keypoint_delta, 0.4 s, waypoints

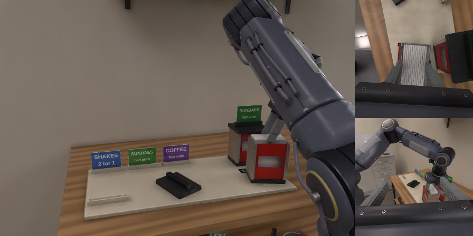R 515 94 629, -97 7 22, 21 -10 97, 110. L 276 288 800, -35 94 1, 1 0 100, 48. Base. Camera 442, 0 28 96, 100 -1 0

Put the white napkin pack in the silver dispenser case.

R500500500 L500501501501499514500499485 B500500500
